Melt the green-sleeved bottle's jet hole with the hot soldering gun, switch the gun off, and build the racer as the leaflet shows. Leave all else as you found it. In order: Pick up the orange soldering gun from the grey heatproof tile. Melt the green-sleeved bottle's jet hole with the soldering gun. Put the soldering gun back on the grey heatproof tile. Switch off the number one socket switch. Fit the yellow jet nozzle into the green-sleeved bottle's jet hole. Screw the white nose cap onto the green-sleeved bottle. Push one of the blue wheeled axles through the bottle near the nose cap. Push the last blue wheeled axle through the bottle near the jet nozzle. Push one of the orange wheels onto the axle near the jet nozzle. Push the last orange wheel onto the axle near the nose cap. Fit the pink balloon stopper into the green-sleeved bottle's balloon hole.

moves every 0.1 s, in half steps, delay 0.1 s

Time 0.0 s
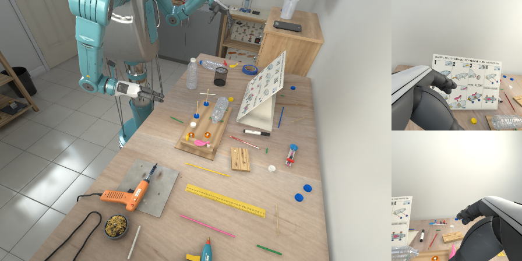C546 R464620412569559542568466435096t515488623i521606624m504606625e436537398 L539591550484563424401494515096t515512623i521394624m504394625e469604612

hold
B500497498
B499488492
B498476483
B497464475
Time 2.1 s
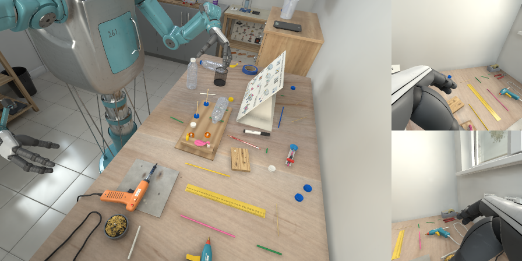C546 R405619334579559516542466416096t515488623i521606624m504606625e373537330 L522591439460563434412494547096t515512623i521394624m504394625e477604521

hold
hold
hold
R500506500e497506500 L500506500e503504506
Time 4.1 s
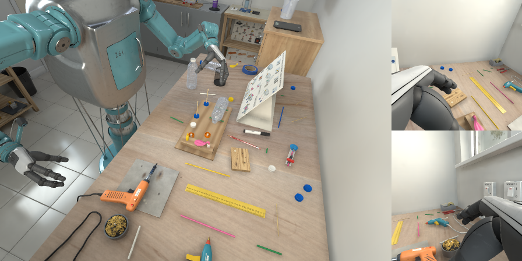C546 R405637334579559516542466416096t515488623i521606624m504606625e373555329 L522609439460563434412494547096t515512623i521394624m504394625e482619529

R533492517505486486500
R545486528506480481500
R558480537506474476500
R564474545506468470500
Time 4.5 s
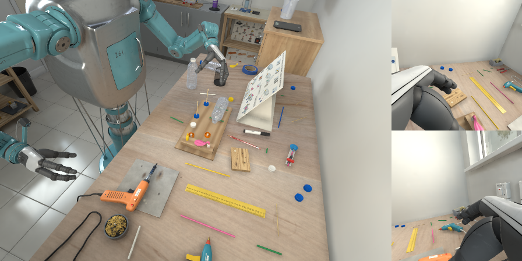C546 R413635339583549527548464420096t515488623i521606624m504606625e373556329 L522609439460563434412494547096t515512623i521394624m504394625e482619529

R569466552507462466500
R568456559505456462500
R565450565500452459500e504520498 Le499500501
R558446570495448458500e504522498
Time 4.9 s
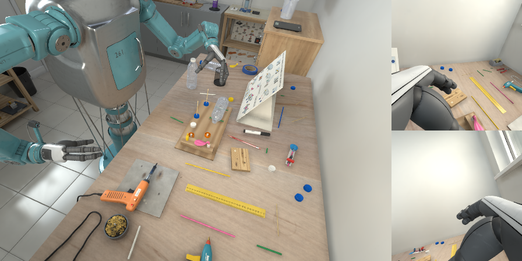C546 R426627350582528550557455431096t515488623i521606624m504606625e372560329 L522609439460563434412494547096t515512623i521394624m504394625e482619529

R547444573491444456500e501522501
R535446571483440454500e500522503
R524452566476440456500
R514462559467442456500
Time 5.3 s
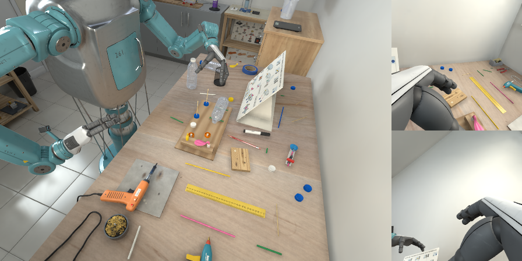C546 R436614368558509581560428465096t515488623i521606624m504606625e372564329 L522609439460563434412494547096t515512623i521394624m504394625e482619529

R508476551459444456500
R504492537450448460500
R504504522446454464500e496522502
R506516511444462470500e489528506
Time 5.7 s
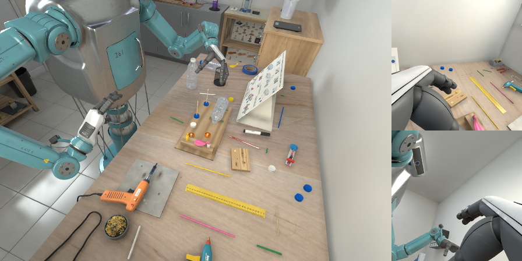C546 R436610379527524593539409513096t515488623i521606624m504606625e373568329 L522609439460563434412494547096t515512623i521394624m504394625e482619529

R506526503444470475500e485536511
R510532493445476480500e484540512
R513534482447484487500e484542515
R516538471447496492500e481542518
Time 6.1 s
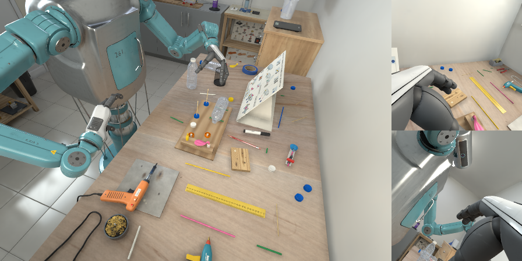C546 R437617378515557581517418554096t515488623i521606624m504606625e370576331 L522609439460563434412493547096t515512623i521394624m504394625e482619529

R521536457447506495500e478542521
R523534445449514496500e481540521
R527528435450520498500e481534521
R525522428453526501500e481532521
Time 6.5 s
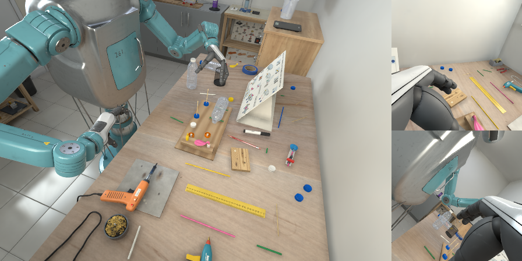C546 R442625369520579558517439578096t515488623i521606624m504606625e365585336 L522609439460563434412494547096t515512623i521394624m504394625e482619529

R521516424459530500500e484530520
R517510423465532500500e484528520
R511506426467532500500e485522519
R506504432472530501500e487520518
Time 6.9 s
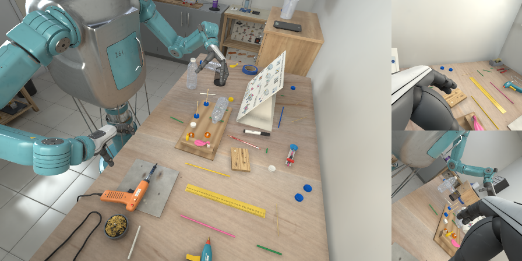C546 R447629350529593523537467587096t515488623i521606624m504606625e362591340 L522609439460563434412494547096t515512623i521394624m504394625e482619529

R502500439477526501500e489516515
R499498450483522501500e492514512
R498498463487516499500e493510510
R498498476492512500500e496506507
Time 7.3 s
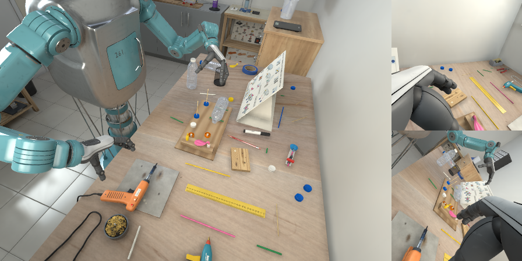C546 R447629337531595503553480583096t515488623i521606624m504606625e360595343 L522609439460563434412493547096t515512623i521394624m504394625e482619529

R500498489
hold
hold
R500500500
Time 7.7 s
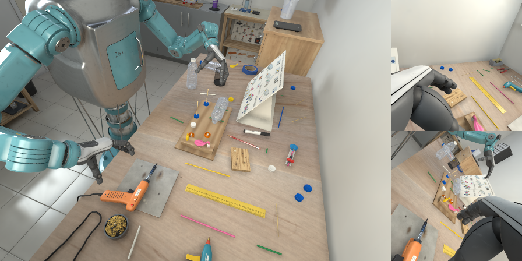C546 R447629334531595499556483581096t515488623i521606624m504606625e359595344 L522609439460563434412494547096t515512623i521394624m504394625e482619529

hold
L500502500501500499500
L503512500511500494500
L508528500526498486500
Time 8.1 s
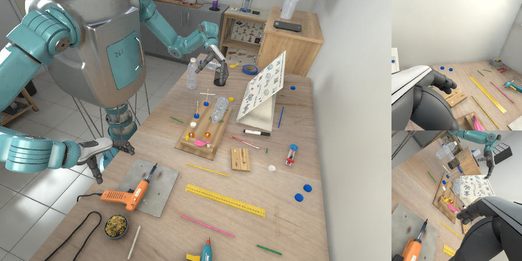C546 R447629334531595499556483581096t515488623i521606624m504606625e359595344 L522609439460565435412494547096t515512623i521394624m504394625e482619529

L517544505541498476500e531472507
L529554519554494468500e540460512
L542554534559490462500e542454514
L552544547561488458500e540452512
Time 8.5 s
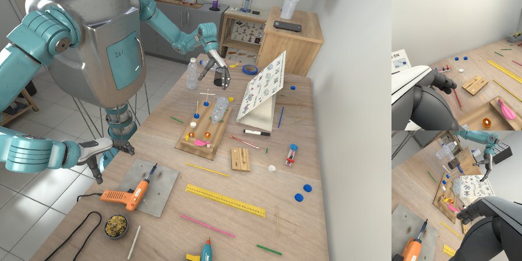C546 R447629334531595499556483581096t515488623i521606624m504606625e359595344 L527620442477588459410496543096t515512623i521394624m504394625e487613530

L555530553555486458500e533454511
L547514549542488466500e526462510
L533506538530492476500e517474508
L516502521515496487500e509488502
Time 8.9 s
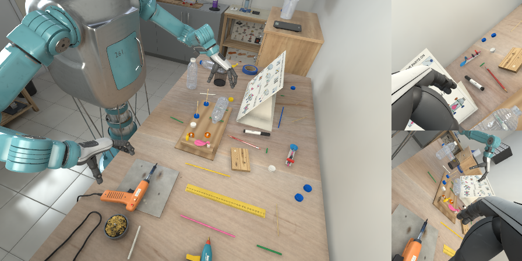C546 R447629334531595499556483581096t515488623i521606624m504606625e359595344 L539626454504600493406507535096t515512623i521394624m504394625e494604532

Le503496500
hold
hold
R499510499500496503500t500505501i500495501m500494500 L501510499500500503500t500495501i500505501m500506500
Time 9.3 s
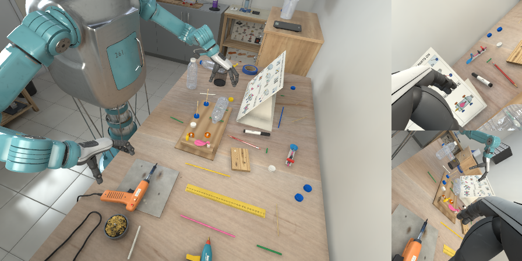C546 R447629334531595499556483581096t515488623i521606624m504606625e359596344 L540626456508600497406509534096t515512623i521394624m504394625e496603533

R497522497500490506500t500511501i500489501m500489500 L504522498502500507500t500492501i500508501m500505500
R495538493500482508500t500511501i500488501m500488500 L508536497503500511500t500490502i500507502m500505500
R494552489502474513500t500513500i500488500m500488500 L513548498505500513500t500497500i500502500
R492560488502470515500t500512500i500489500m500488500 L515558498506500514500t500498500i500503500m500505500
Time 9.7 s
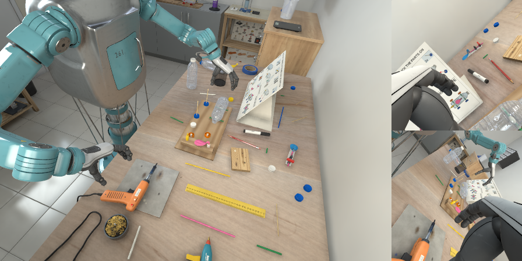C546 R446635334526597502549485586081t515499624i521594626m504595625e361594342 L541631455503600499406503534088t515504625i521401626m504399625e495603532

R492564488501468517500t500503500i500499500m500499500 L517562496506500517500t500494501i500503500m500502500
R490564488501468517500t500513500i500492500m500495500 L515564498506500517500t500481501i500510501m500506500
R490564488501470517500t500504500i500497500m500496500 L514562497506500517500t500499500i500499500m500501500
R491564489499470516500t500508500i500495500m500496500 L514560497505500515500t500495500i500504500m500504500
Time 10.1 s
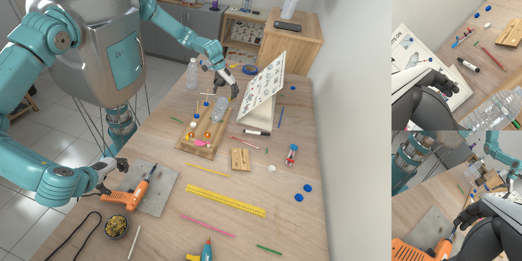C546 R444649331513599508529488595062t515510625i521585626m504588625e372591335 L544645455490599504406490534072t515493626i521408626m504404625e495605528

R493560490499472516500t501518498i500488499m500492499 L514554497505500515500t500510499i500496499m500499500
R495544493499478513500t500498500i500500499m500499500 L511542500503500511500m500499500
R496528496500486508500i500502500 L506526500502500507500i500496499m500499500
R497514497499494504500 L503512500
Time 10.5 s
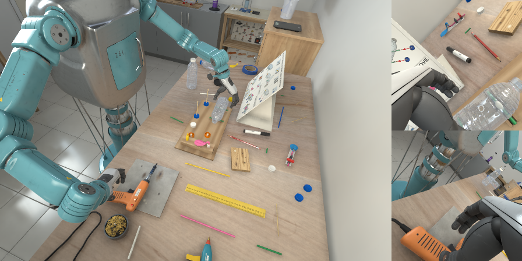C546 R442660329501599510512490599047t516518624i521579625m504582625e384597336 L546655455480598507408479533081t515500625i521405626m504404625e495607522

Rm500501500
hold
L500500500
R500502500 L500502500
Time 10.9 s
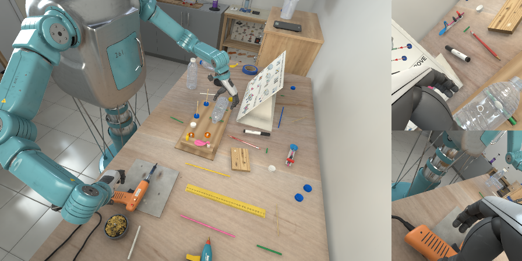C546 R442661329500600510510490599058t515511624i521583626m504584625e386598336 L547656455480598507408478533083t515502625i521404625m504404625e495607521

R500510500 L499512501501498499500
R501520501 L496522504
R501530501500498500500 L493534505
R501536501 L493540505
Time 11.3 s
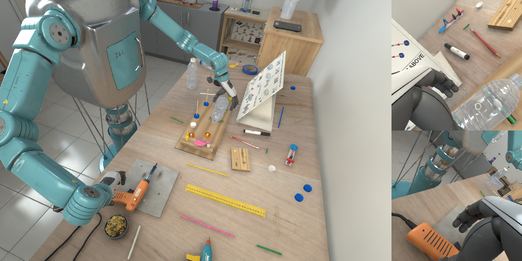C546 R442664329500600509511491599058t515510624i521583626m504584625e387599336 L546659455480598507408479532083t515502625i521404625m504404625e494608521

R500536500 L493540502e493508502
R500530500500500500500 L493536502
R500526500 L494532503
R500524500 L493530505
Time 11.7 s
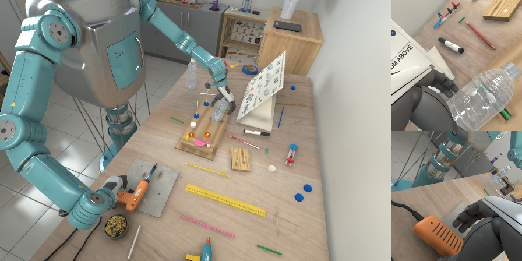C546 R442671329500600510510490599058t515510624i521583626m504584625e390602338 L545667456480598508408479532083t515502625i521404625m504404625e492610522

R500518500 L496522502
R500512500 L497514500
L497508500
hold
